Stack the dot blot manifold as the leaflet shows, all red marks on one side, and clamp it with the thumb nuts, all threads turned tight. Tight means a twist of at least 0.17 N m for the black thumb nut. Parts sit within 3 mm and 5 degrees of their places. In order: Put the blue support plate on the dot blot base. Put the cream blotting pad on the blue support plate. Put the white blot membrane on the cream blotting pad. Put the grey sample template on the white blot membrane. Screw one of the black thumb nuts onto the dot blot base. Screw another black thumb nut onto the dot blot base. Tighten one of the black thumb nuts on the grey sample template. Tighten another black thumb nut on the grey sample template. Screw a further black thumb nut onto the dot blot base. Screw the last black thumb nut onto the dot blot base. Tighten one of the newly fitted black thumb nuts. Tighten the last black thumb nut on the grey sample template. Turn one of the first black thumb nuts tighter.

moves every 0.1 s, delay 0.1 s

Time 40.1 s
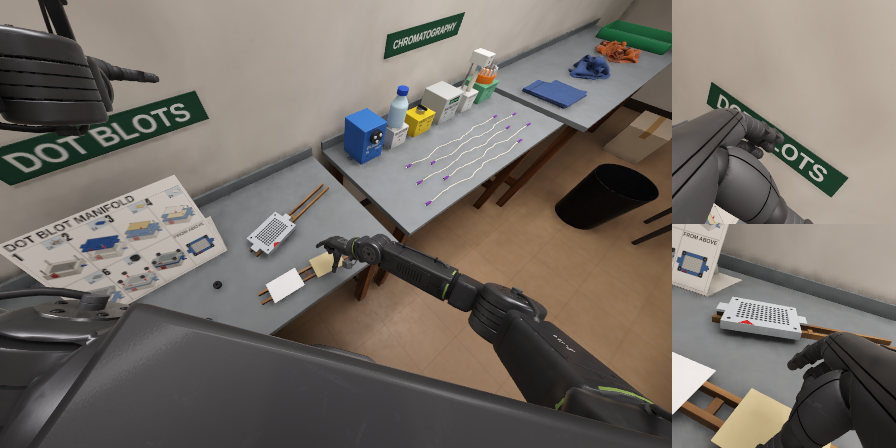C556 R489671331455586478447494585061t513489603i513589604m505536562r492534556l482533550e572609274 L414543348510545589600496491081t513510603i518411604m503411605r489410602l476412586e391500251

R496510501495504500500
R498507500
R499503500499501500500
hold
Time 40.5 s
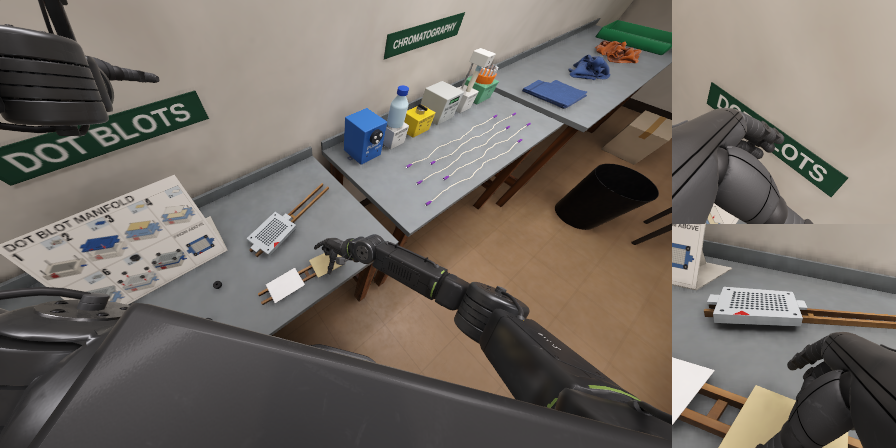C556 R487674332453585474451500587061t513489603i513589604m505536562r492534556l482533550e568610274 L414543348510545589600496491081t513510603i518411604m503411605r489410602l476412586e391500251

hold
hold
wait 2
R503499499
hold
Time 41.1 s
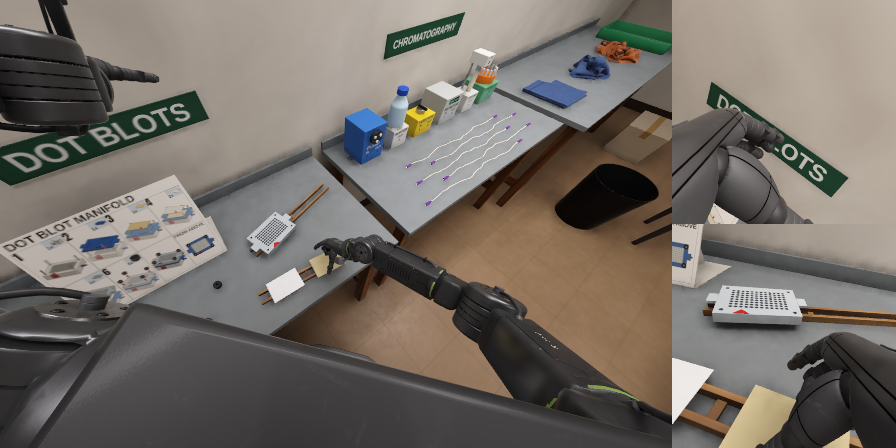C556 R487674332453585474452500588061t513489603i513589604m505536562r492534556l482533550e568609274 L414543348510545589600496491081t513510603i518411604m503411605r489410602l476412586e391500251

hold
hold
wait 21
R501506499
R501514499
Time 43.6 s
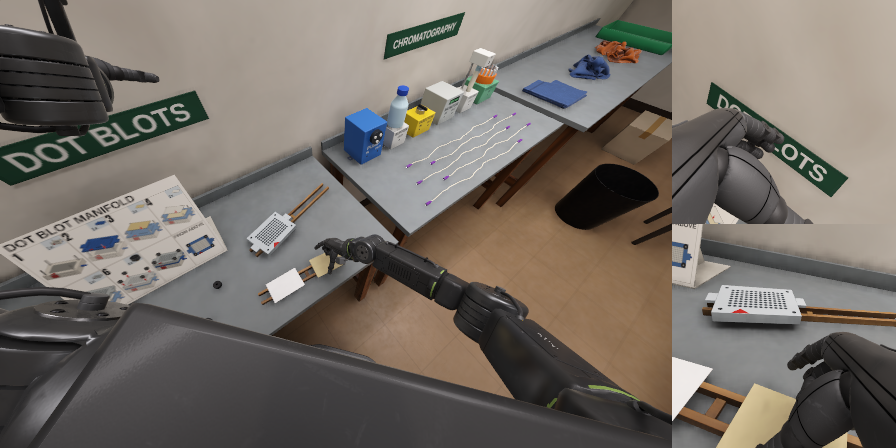C556 R488675332453585474452500588061t513489603i513589604m505536562r492534556l482533550e569609274 L414543348510545589600496491081t513510603i518411604m503411605r489410602l476412586e391500251

R501518499
R501518499
R500515499
R501513498t500503501i499492502
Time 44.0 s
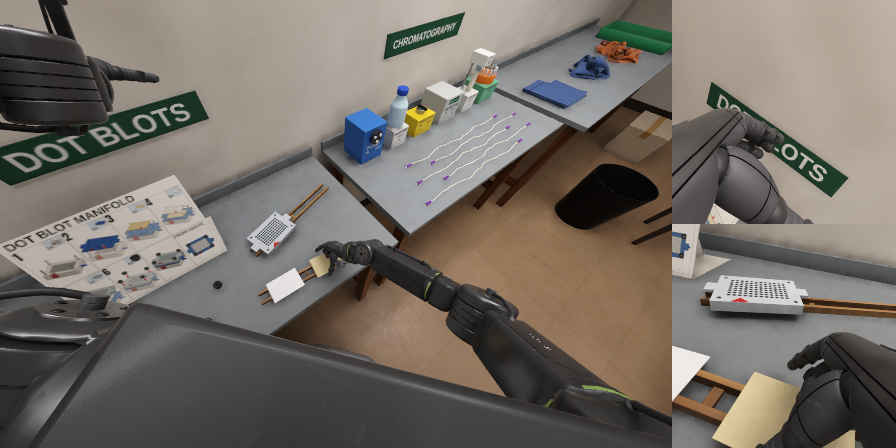C556 R488681332453585474452500588061t513489603i513589604m505536562r492534556l482533550e564611274 L414543348510545589600496491081t513510603i518411604m503411605r489410602l476412586e391500251

R500509498t500505502i499489502
R501506499
Rt500505501i500495500
Rt500505500i500496500
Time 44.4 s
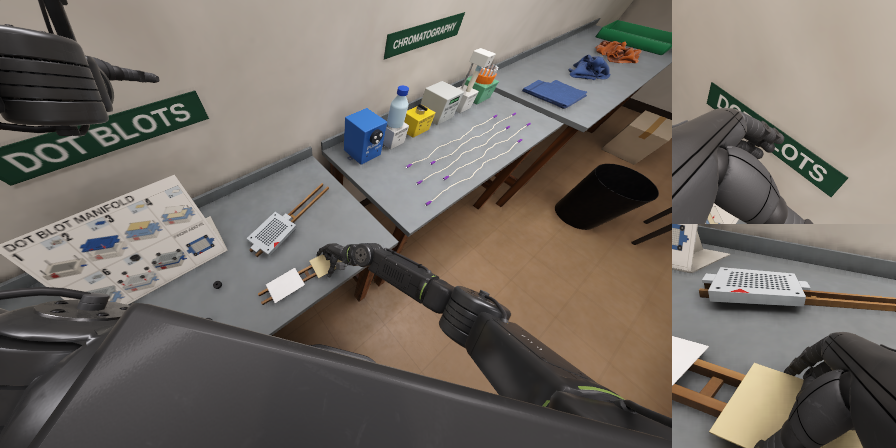C556 R488684332453585474452500588051t513494605i512578606m505536562r492534556l482533550e562612273 L414543348510545589600496491081t513510603i518411604m503411605r489410602l476412586e391500251

Rt500502500i500496500
Rt499502501i500497501r500500499
Rt500503501m500500498r500500498l500500498
Rt500506501i500496500r500500497
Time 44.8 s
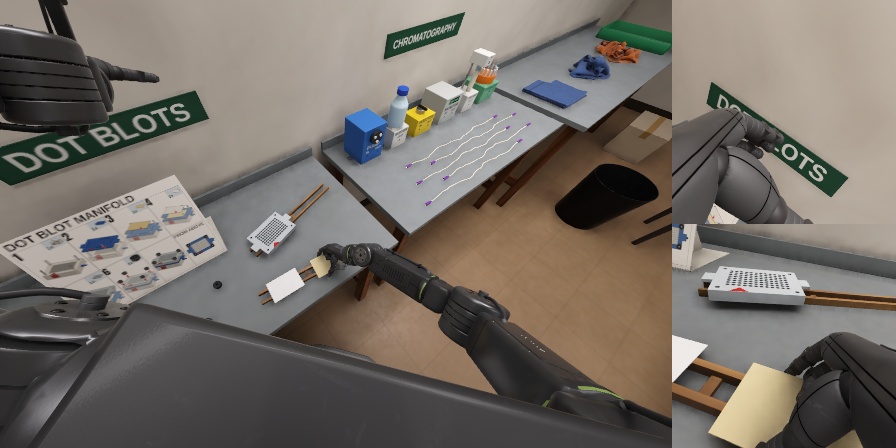C556 R488684332453585474452500588050t512495605i512577606m505536562r492534555l482533550e562612273 L414543348510545589600496491081t513510603i518411604m503411605r489410602l476412586e391500251

Rm500500498
Rm500500498r500500498l500501498
Rt500504500
hold
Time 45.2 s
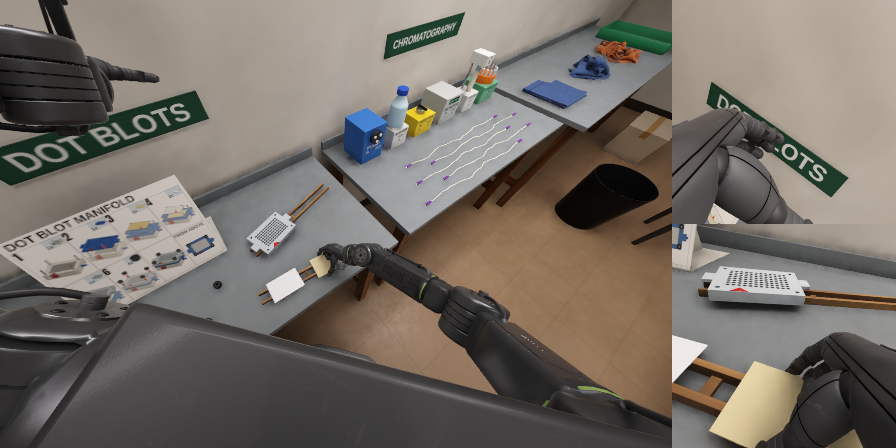C556 R488684332453585474452500588048t513496605i512577605m505536559r492534552l482534547e562612273 L414543348510545589600496491081t513510603i518411604m503411605r489410602l476412586e391500251

hold
R501496499
R501493499
R501487499e511494505
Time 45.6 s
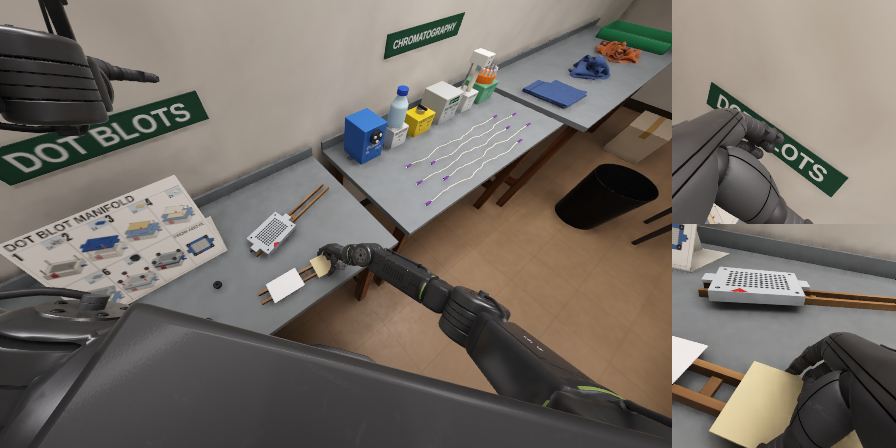C556 R488683332453585474452500588048t513496604i512577605m505536559r492534552l482534547e563612273 L414543348510545589600496491081t513510603i518411604m503411605r489410602l476412586e391500251

R501482499e514492506
R501474499e519490506
R500466498e520491504
R500455498501500500500
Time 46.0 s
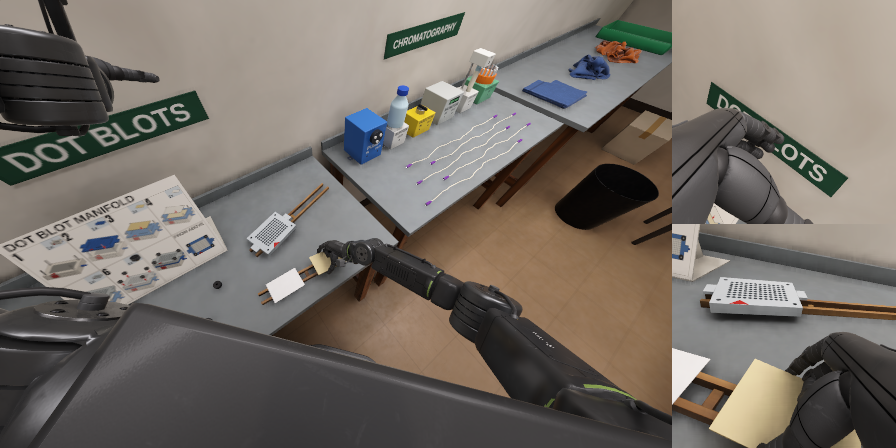C556 R488675332454585474452500588048t513496604i512577605m505536559r492534552l482534547e569609275 L414543348510545589600496491081t513510603i518411604m503411605r489410602l476412586e391500251

R500447498
R500442498
R500440498500500500500
R500440499
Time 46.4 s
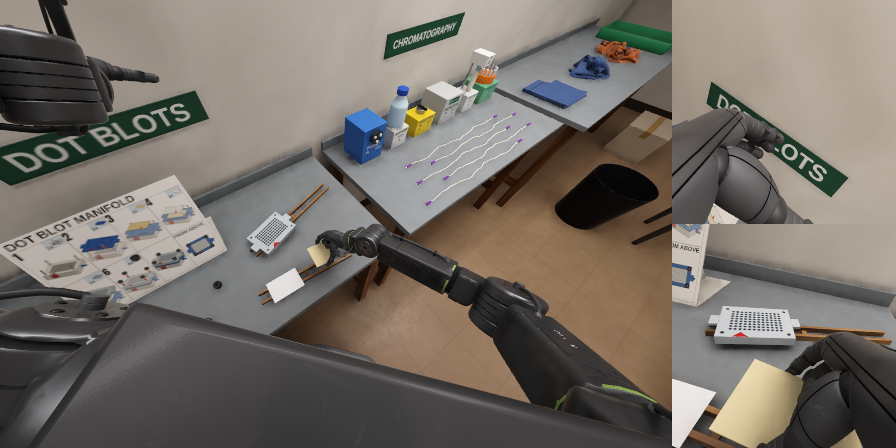C556 R487657332454585475452499588048t513496604i512577605m505536559r492534552l482534547e577605276 L414543348510545589600496491081t513510603i518411604m503411605r489410602l476412586e391500251

R501441499
R500448498
R501457498e509484510
R500468498
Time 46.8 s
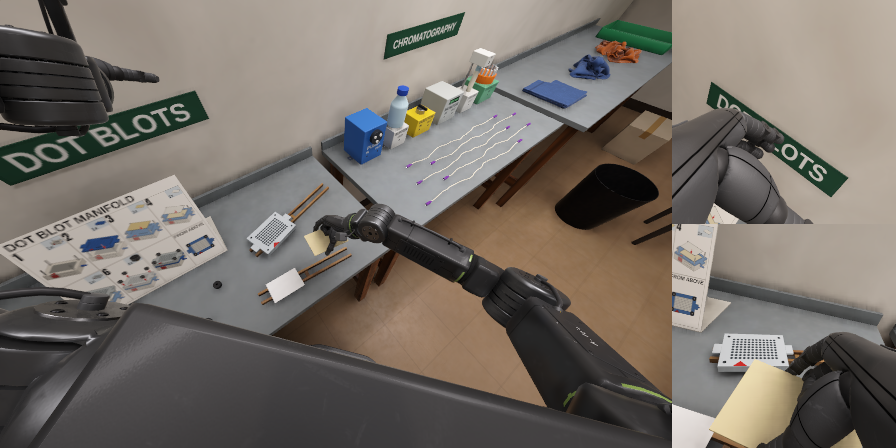C556 R487638332454585475452500588048t513496604i512577605m505536559r492534552l482534547e581600279 L414543348510545589600496491081t513510603i518411604m503411605r489410602l476412586e391500251

R501477499
R500486499
hold
hold
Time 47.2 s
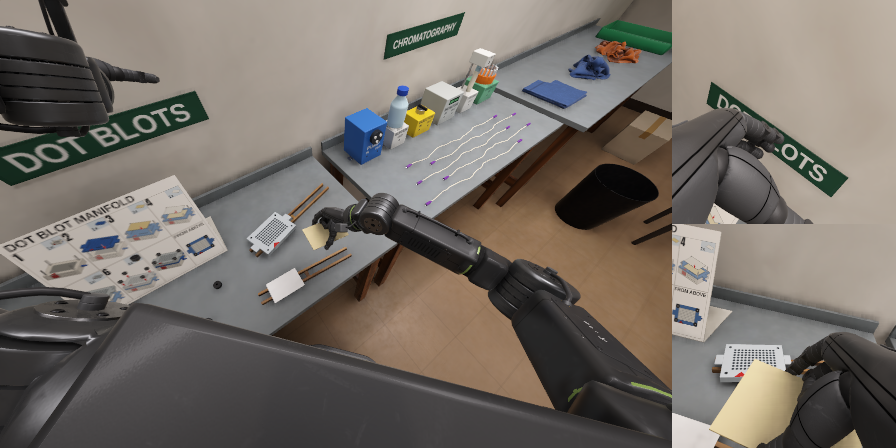C556 R487633332454585475452500588048t513496604i512577605m505536559r492534552l482534547e582598281 L414543348510545589600496491081t513510603i518411604m503411605r489410602l476412586e391500251

hold
hold
B499502501
B495507505
B488515512
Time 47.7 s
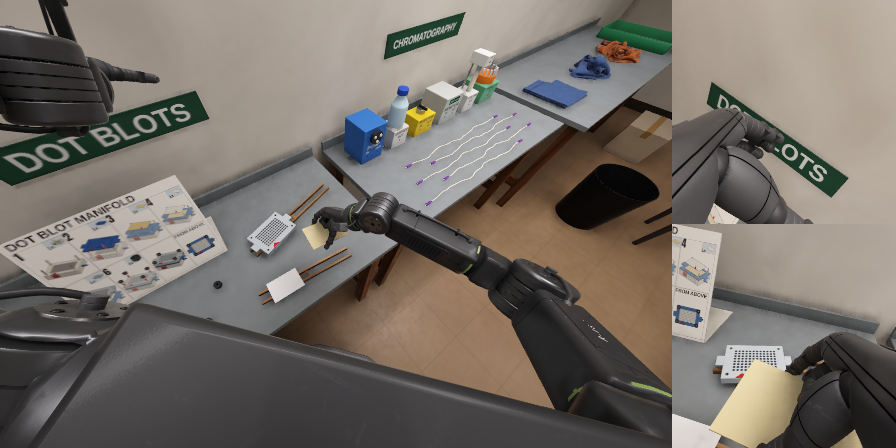C556 R487633331454585475452500588048t513496604i512577605m505536559r492534552l482534547e581598280 L414543348510545589600496491081t513510603i518411604m503411605r489410602l476412586e390500251

B481524519
B475532526
B470539531
B465545536
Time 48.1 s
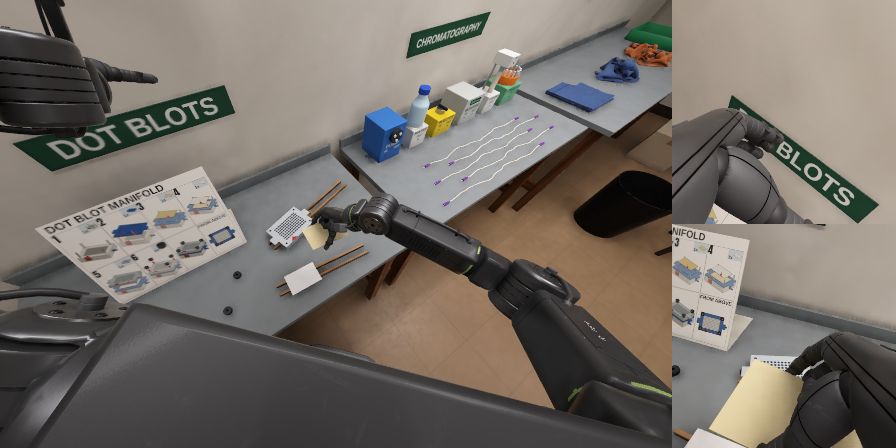C556 R487632331454585475452500588048t513496604i512577605m505536559r492534552l482534547e581598280 L413543348510545589600496491081t513510603i518411604m503411605r489410602l476412586e390500250

B461549539
B458552542
R501499498 B456555545
B455556546
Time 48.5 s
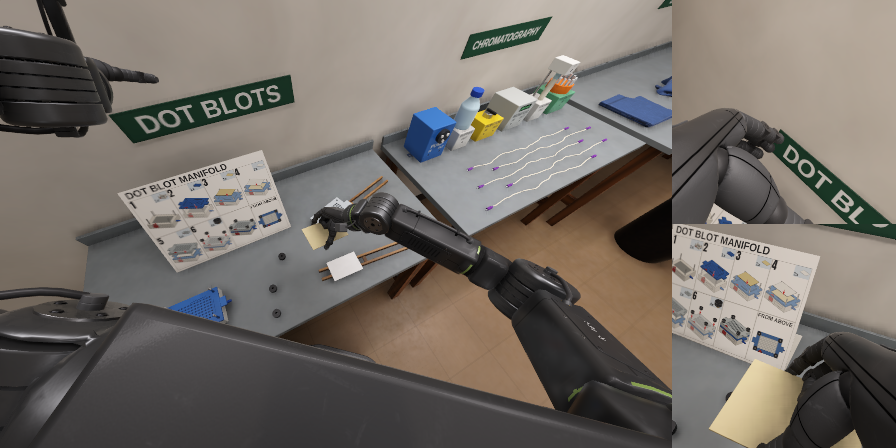C556 R487633331454585475452500588048t513496604i512577605m505536559r492534552l482534547e582598280 L414543348510545589600496491081t513510603i518411604m503411605r489410602l476412586e390500250

B456555545
B457554544
B459551542
B462547538
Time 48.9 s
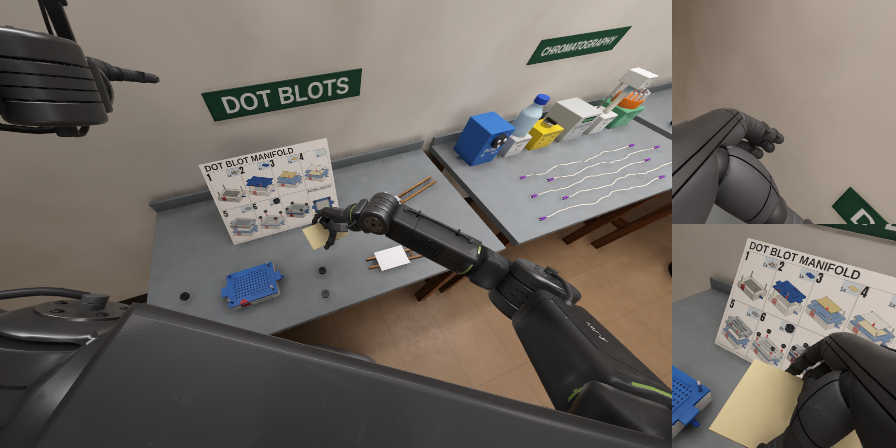C556 R488633331454585475452500588048t513496604i512577605m505536559r492534552l482534547e583598280 L414543348510545589600496491081t513510603i518411604m503411605r489410602l476412586e392500251

B467542534
B472536529
B478529523
B484521517
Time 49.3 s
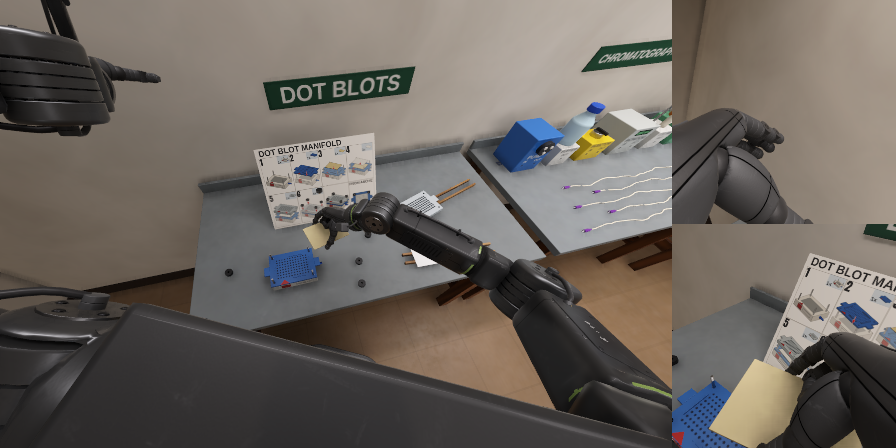C556 R488632332454585475452500588048t513496604i512577605m505536559r492534552l482534547e584598281 L414543349510545589599496491081t513510603i518411604m503411605r489410602l476412586e393500252

B491513510
hold
hold
hold
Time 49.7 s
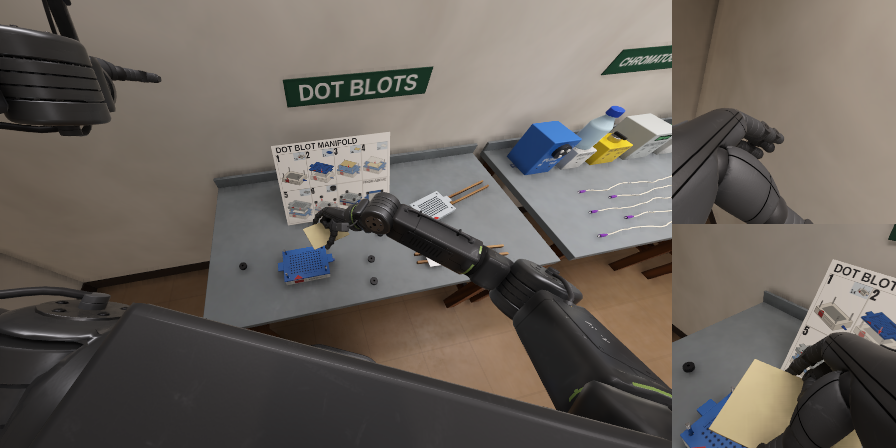C556 R488632332454585475452500588048t513496604i512577605m505536559r492534552l482534547e583598281 L415543348510545589600496491081t513510603i518411604m503411605r489410602l476412586e392500252

hold
hold
hold
hold
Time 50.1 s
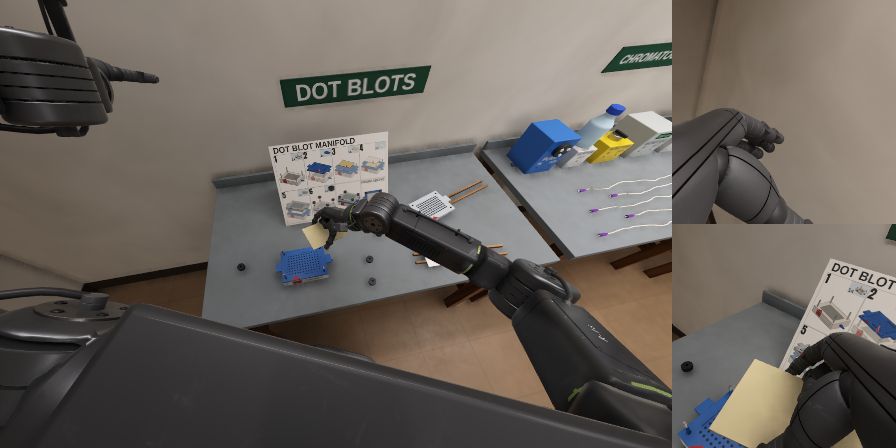C556 R487632331454585475452500588048t513496604i512577605m505536559r492534552l482534547e582598281 L414543348510545589600496491081t513510603i518411604m503411605r489410602l476412586e391500251

hold
hold
R500488499500502500500
R495477498500504500500
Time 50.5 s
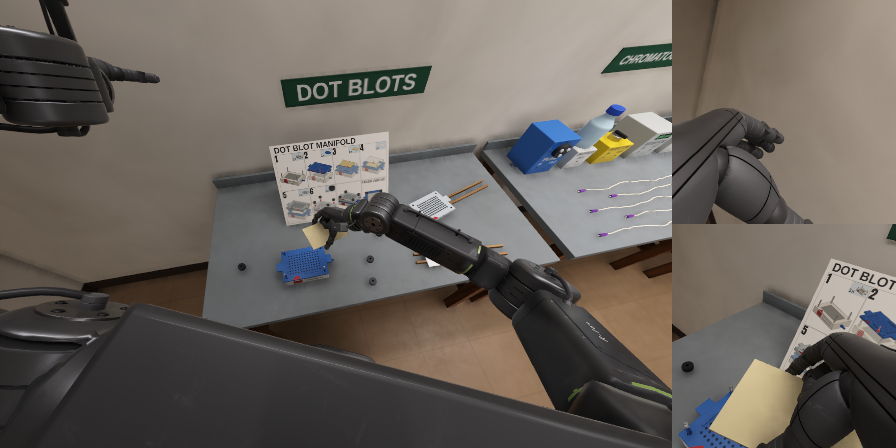C556 R487632331454585475452500588048t513496604i512577605m505536559r492534552l482534547e582597280 L414543348510545589600496491081t513510603i518411604m503411605r489410602l476412586e391500251

R479474496500510500500
R464483494500515500500
R456504493500518500500
R458524494500517500500
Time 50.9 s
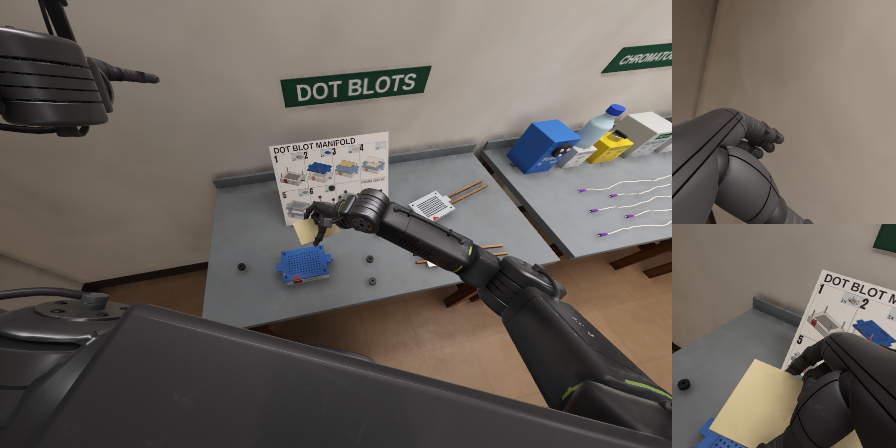C556 R477626331451585482465500594048t513496604i512577605m505536559r492534552l482534547e574600282 L414543348510545589600496491081t513510603i518411604m503411605r489410602l476412586e391500251

R469544495500513501500
R480555496501509501500
R490561497501506501500e481521481
R496562497
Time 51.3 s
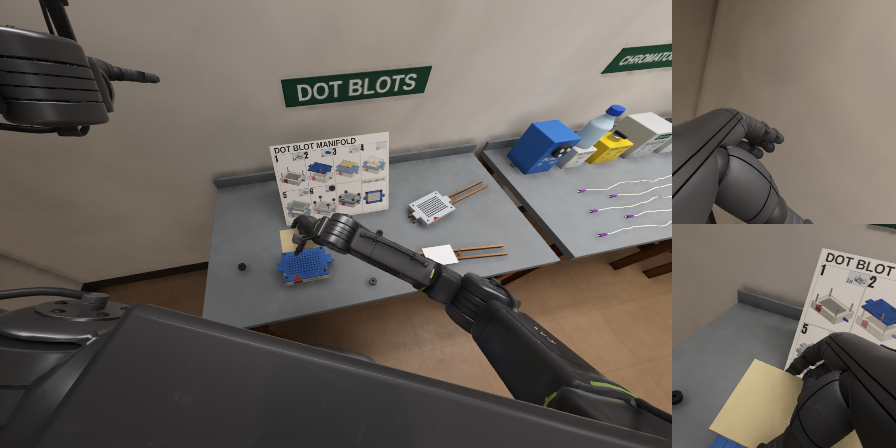C556 R469643330448585488478500597048t513496604i512577605m505536559r492534552l482534547e564609276 L414543348510545589600496491081t513510603i518411604m503411605r489410602l476412586e391500251

R500556498
R501547498
R501535499
R501526498
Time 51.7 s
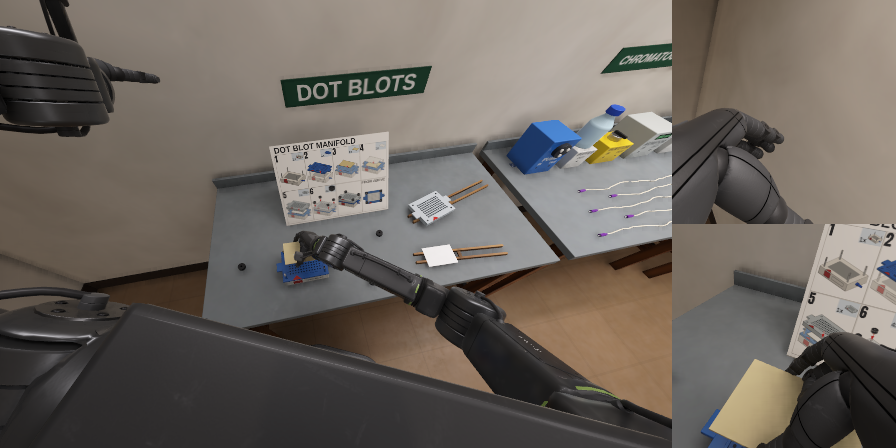C556 R468660330448585489479500598048t513496604i512577605m505536559r492534552l482534547e560613272 L414543348510545589600496491081t513510603i518411604m503411605r489410602l476412586e391500251

R501514499
hold
R501501499
hold
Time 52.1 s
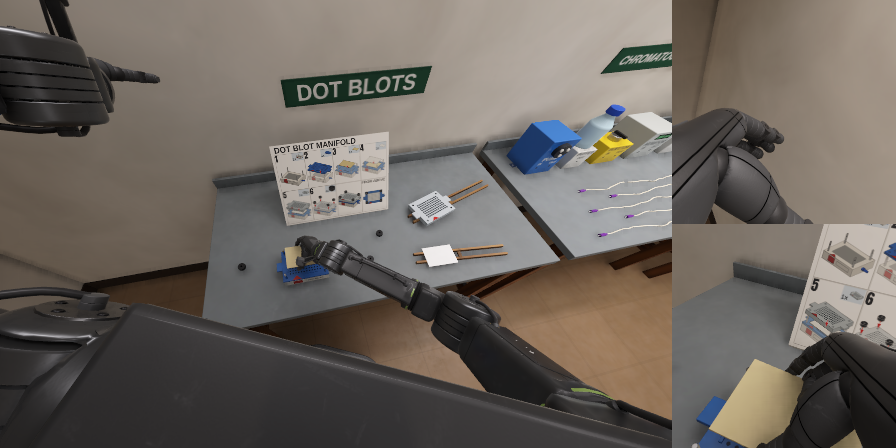C556 R468664330448585489479500598048t513496604i512577605m505536559r492534552l482534547e559614271 L414543348510545589600496491081t513510603i518411604m503411605r489410602l476412586e391500251

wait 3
R500499499
hold
hold
R501503499500501501500
R501507499500503502500
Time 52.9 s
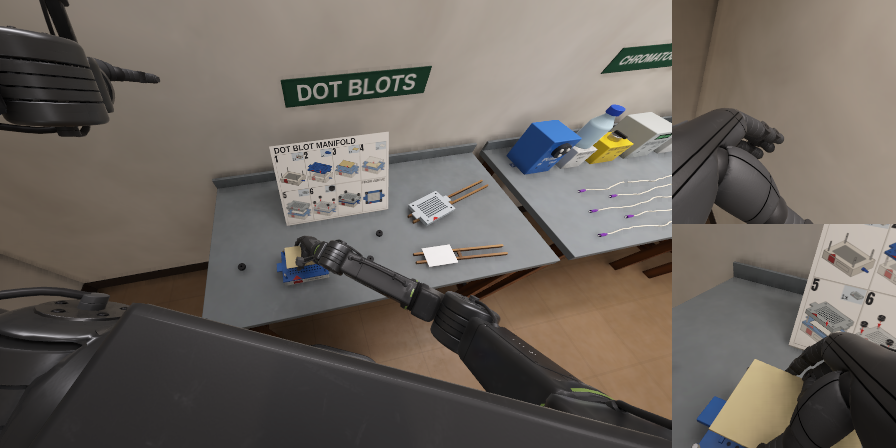C556 R468664330448585489479500598048t513496604i512577605m505536559r492534552l482534547e559614271 L414543348510545589600496491081t513510603i518411604m503411605r489410602l476412586e391500251

R501511499
R500514499500503502500
R500516499
R501517499
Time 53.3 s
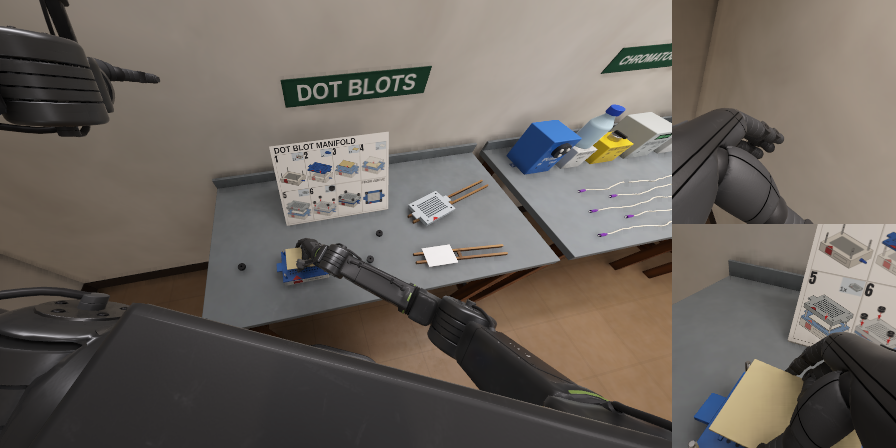C556 R468669330445583491482500598048t513496604i512577605m505536559r492534552l482534547e556616269 L414543348510545589600496491081t513510603i518411604m503411605r489410602l476412586e391500251

R501515499
R501512498
R501510498
R501507499
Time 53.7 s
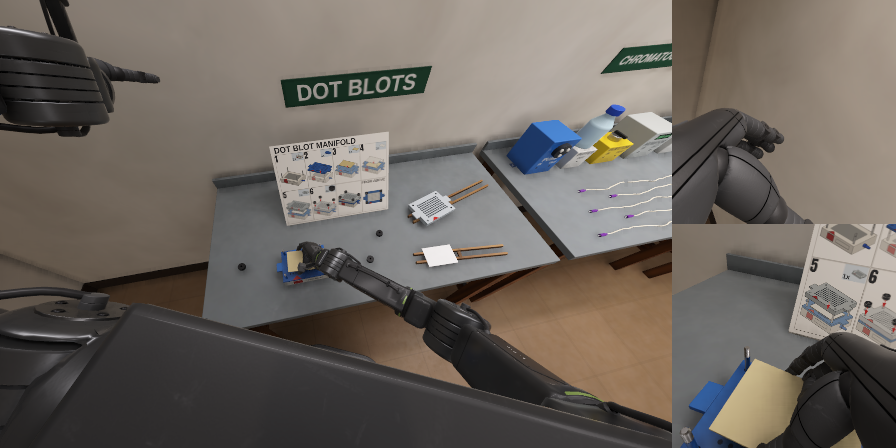C556 R468673330445583491483500598048t513496604i512577605m505536559r492534552l482534547e555616268 L414543348510545589600496491081t513510603i518411604m503411605r489410602l476412586e391500251

R501505499
R500503499
hold
hold
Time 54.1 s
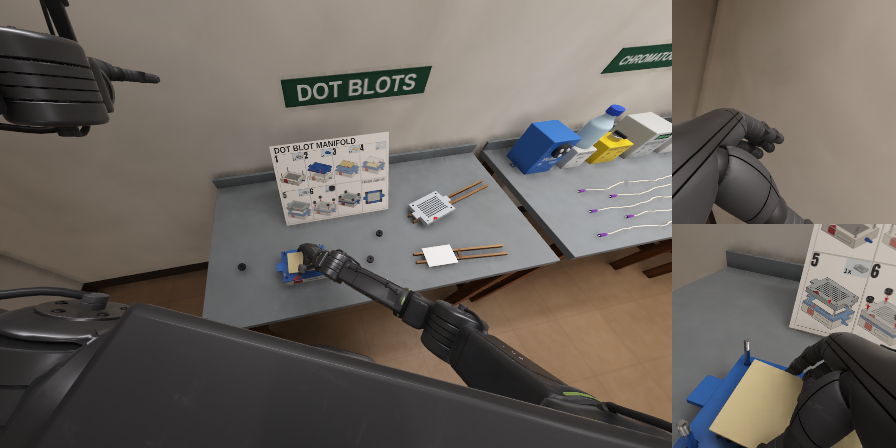C556 R468675330445583491483499598048t513496604i512577605m505536559r492534552l482534547e554616268 L414543348510545589600496491081t513510603i518411604m503411605r489410602l476412586e391500251

hold
Rt500502500i500498500
R500499499t499500500i500499500
Rt500499500i500501500
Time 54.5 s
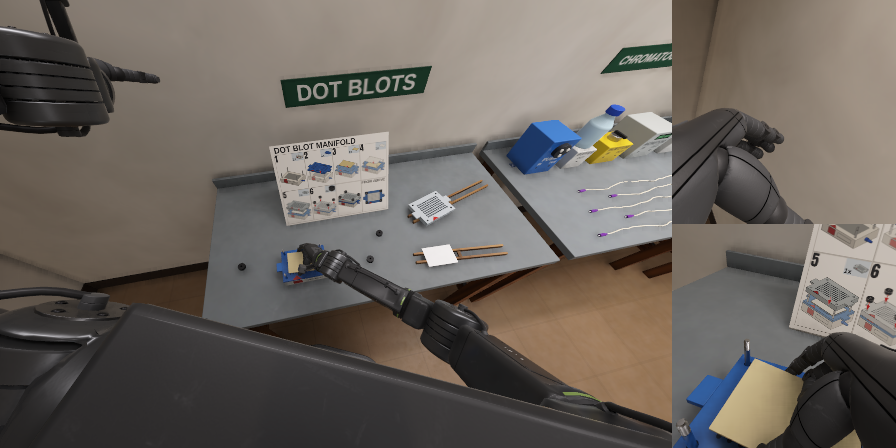C556 R468675330445583491483499598049t513495604i512577605m505536559r492534552l482534547e554616268 L414543348510545589600496491081t513510603i518411604m503411605r489410602l476412586e391500251

R500497499t500498500i500502500
R500486499t500498500i500503500
R501472499t500497500i500503500e512496506
R501462499t500495499i500510499m500500501r500500501l500500501e515494508
R502461499m500500502r500500502
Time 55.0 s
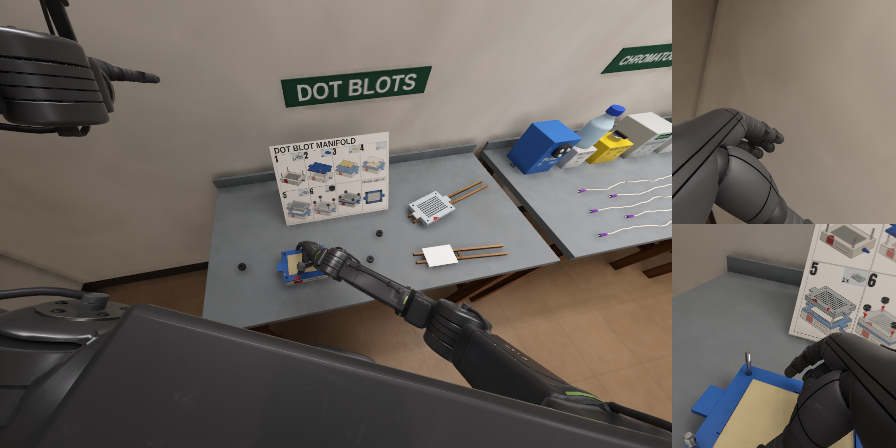C556 R468668330445583491483499599056t513491604i512583605m505536559r492534552l482534547e557615269 L414543348510545589600496491081t513510603i518411604m503411605r489410602l476412586e391500251

R501473499m500500503
R501486499r500500502l500500501
Rl500500501
Rm500500501l500500501
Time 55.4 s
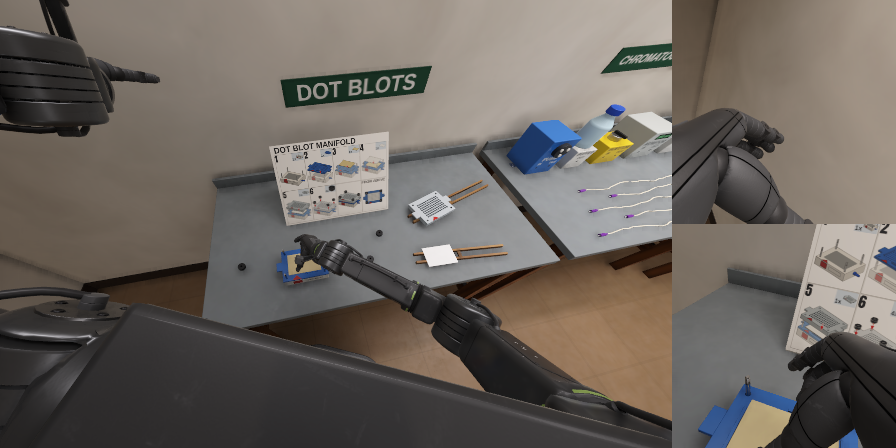C556 R468661330445583491483500598061t513489603i512589604m505536562r492534555l482534548e559614270 L414543348510545589600496491081t513510603i518411604m503411605r489410602l476412586e391500251

Rr500500501l500500501
B501500499
B506497492
Rl501499501 B516492477
B528486460
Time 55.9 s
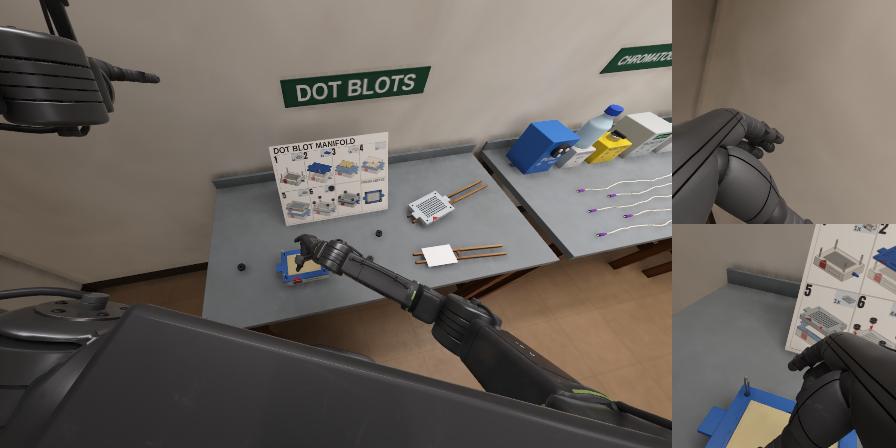C556 R468661330446583491483499598061t513489603i512589604m505536562r492534556l482534549e562615272 L414543349510545589599496491081t513510603i518411604m503410605r489410602l476412586e394500255

B539481446
B546476436
R503501503 B550474429
B551473428
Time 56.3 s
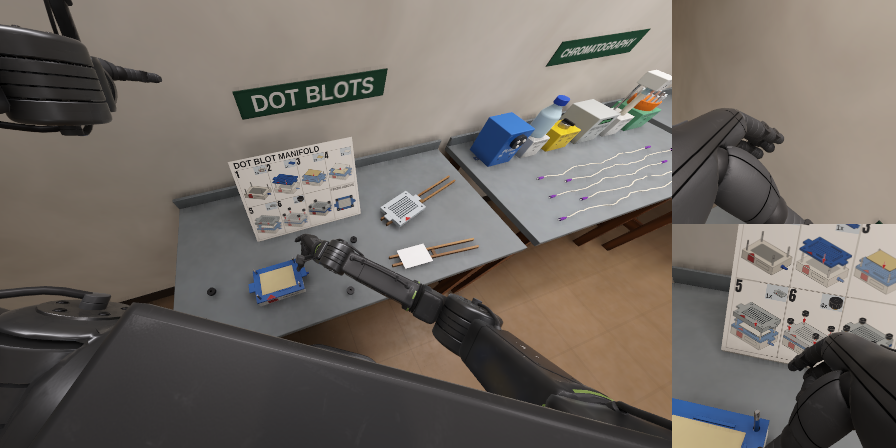C556 R469661330445583491483500598061t513489603i512589604m505536562r492534556l482533550e564614271 L415543349510545589600496491081t513510603i518411604m503410605r489410602l476412586e395500257

B548474431
B543477438
B535482449
B526487464
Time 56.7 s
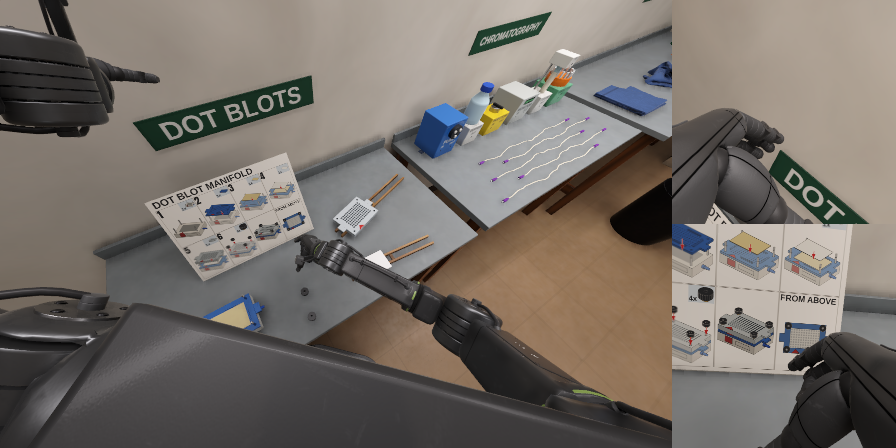C556 R468661329445583491483500598061t513489603i512589604m505536562r492534556l482533550e560614269 L414543348510545589600496491081t513510603i518411604m503410605r489410602l476412586e392500253

B514493481
hold
hold
hold
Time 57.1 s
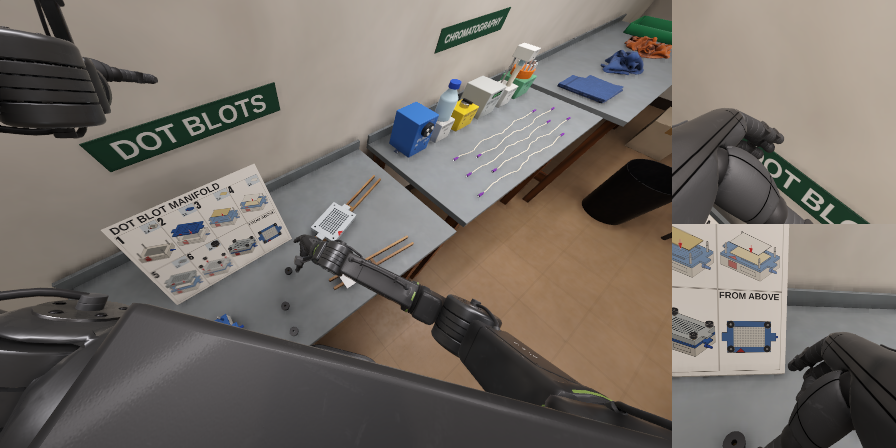C556 R467661329445583491483500598061t513489603i512589604m505536562r492534556l482533550e558615269 L413543347510545589600496491081t513510603i518411604m503410605r489410602l476412586e390500249

hold
hold
hold
hold
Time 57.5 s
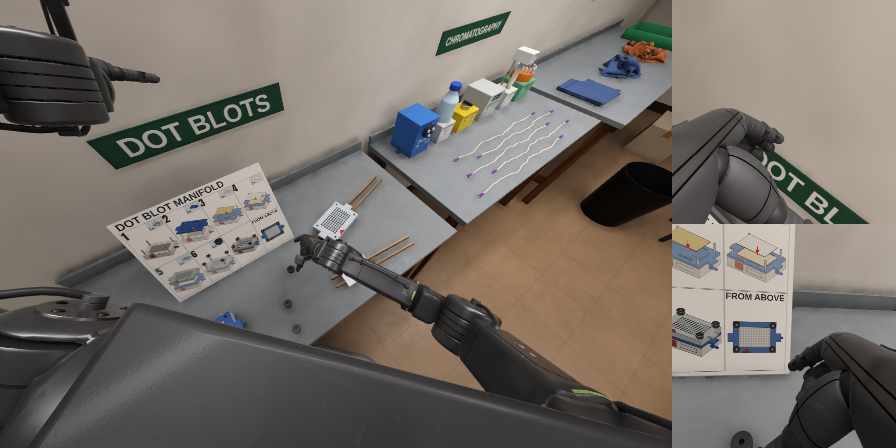C556 R468661330445583491483500598061t513489603i512589604m505536562r492534556l482533550e559614270 L414543349510545589600496491081t513510603i518411604m503410605r489410602l476412586e391500252

hold
hold
hold
hold
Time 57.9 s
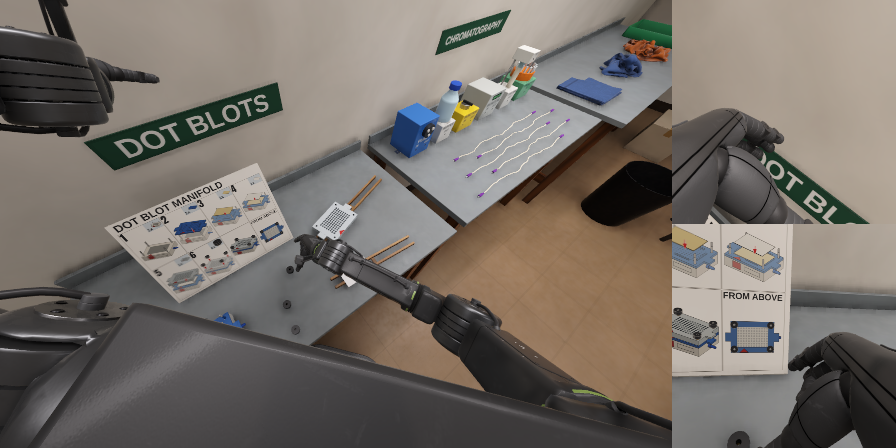C556 R468661330445583491483499598061t513489603i512589604m505536562r492534556l482533550e559614270 L414543348510545589600496491081t513510603i518411604m503410605r489410602l476412586e391500251

hold
R509501498500496499500
R519503497501492499500
R536508495501488498500
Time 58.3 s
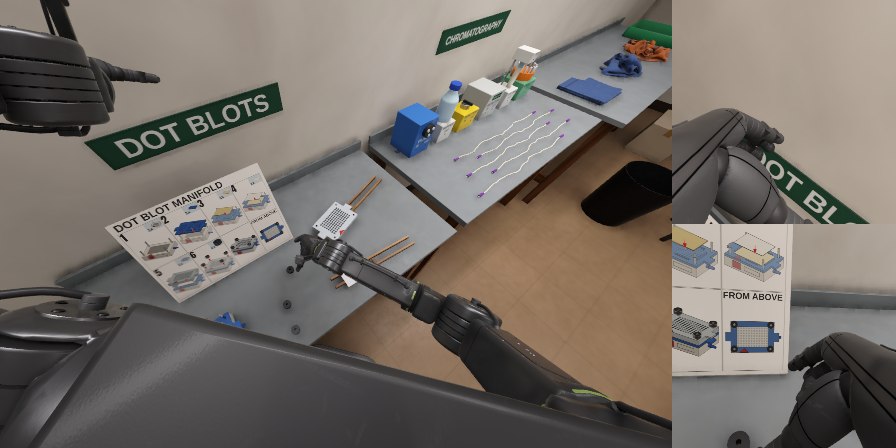C556 R469661330446584490480500598061t513489603i512589604m505536562r492534556l482533550e562613271 L414543348510545589600496491081t513510603i518411604m503410605r489410602l476412586e391500251

R550512493501486499500
R560514492500486499500
R564515491500486499500e552467513
R564515491499486499500e547458519
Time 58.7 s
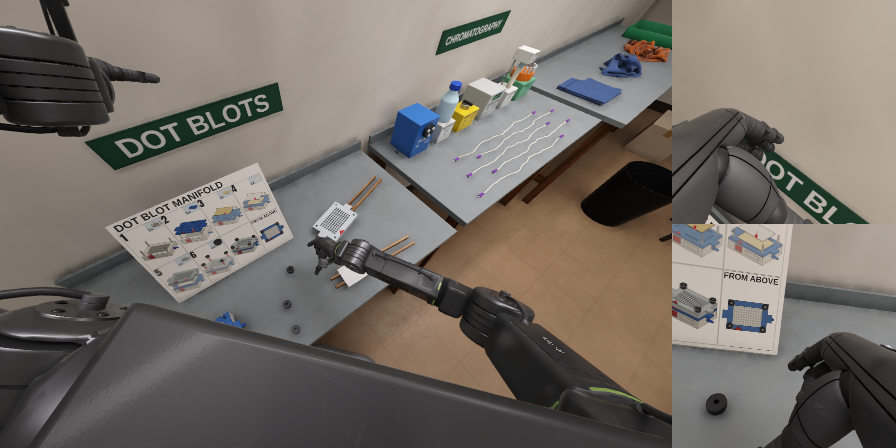C556 R485665328450585482465499594061t513489603i512589604m505536562r492534556l482533550e578607274 L414543348510545589600496491081t513510603i518411604m503410605r489410602l476412586e391500251

R562516491499486500500e538450526
R555515493499488500500e526455524
R546512496500490500500e519476508
R533511499500493499500
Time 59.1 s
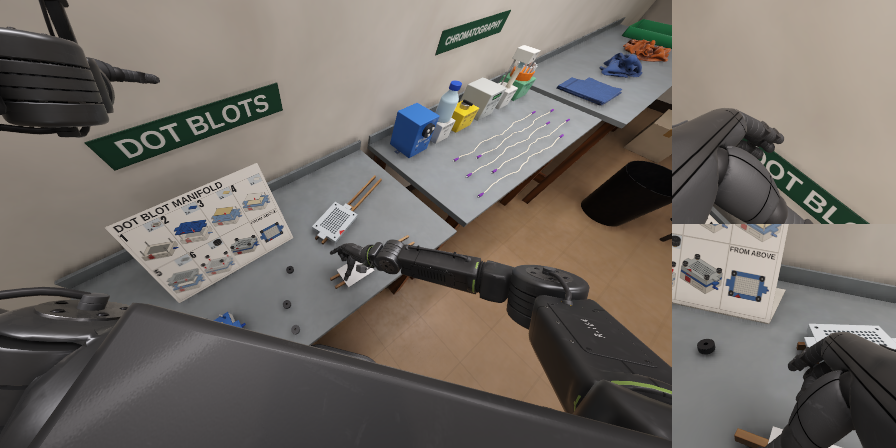C556 R505671325453585474451500587061t513489603i512589604m505536562r492534556l482533550e589593280 L414543348510545589600496491081t513510603i518411604m503410605r489410602l476412586e391500251

R521511497500493500500
R511508497
R506505497
hold
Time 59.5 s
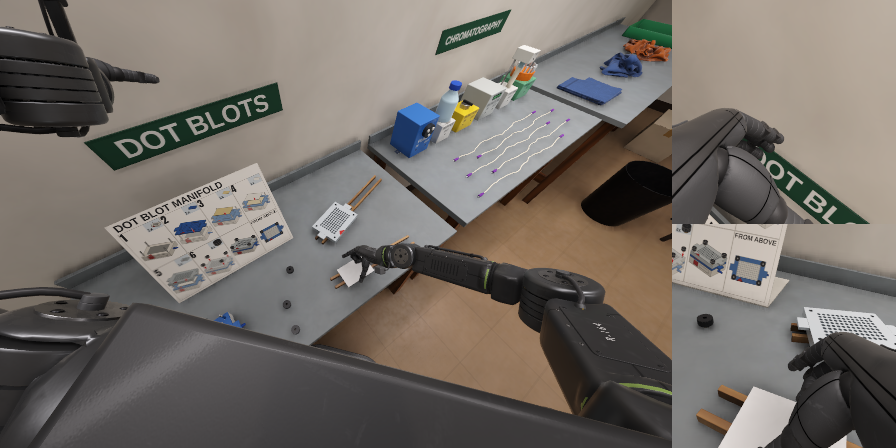C556 R512675324455585471445500584061t513489603i512589604m505536562r492534556l482533550e590597275 L414543348510545589600496491081t513510603i518411604m503410605r489410602l476412586e391500251

hold
hold
R500507499
R500514499
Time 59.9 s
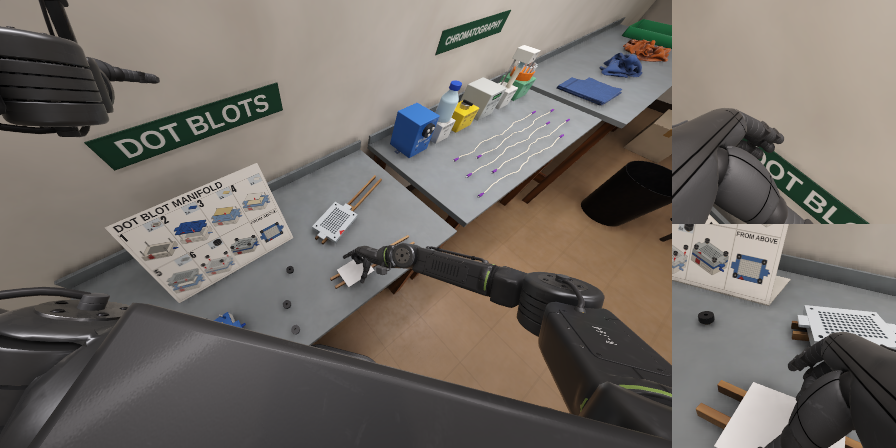C556 R513675324456585471445500584061t513489603i512589604m505536562r492534556l482533550e590598275 L414543348510545589600496491081t513510603i518411604m503410605r489410602l476412586e391500251

R499518499
R499517499500500500500
R500515499
R501513499t500508502i500498501
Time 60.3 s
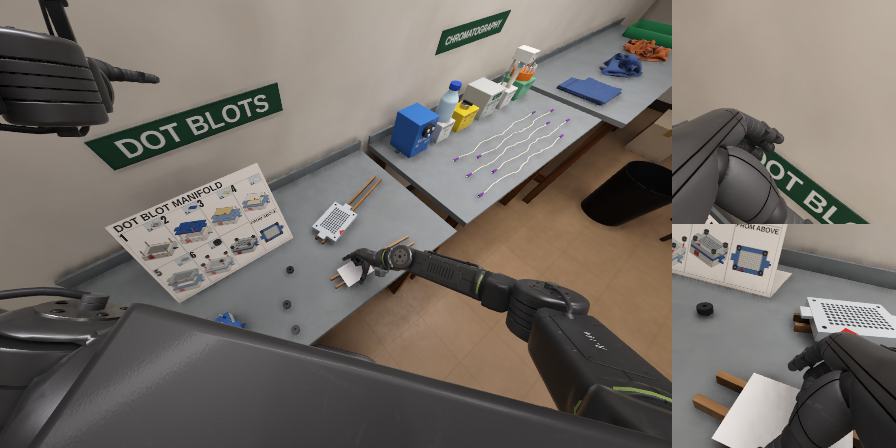C556 R512681324456585471445500583061t513489603i512589604m505536562r492534556l482533550e586603273 L414543348510545589600496491081t513510603i518411604m503410605r489410602l476412586e391500251

R500509499t500510502i500495502
R500505499t500509501
Rt500505500i500495501
R501501499t500504500i500496500
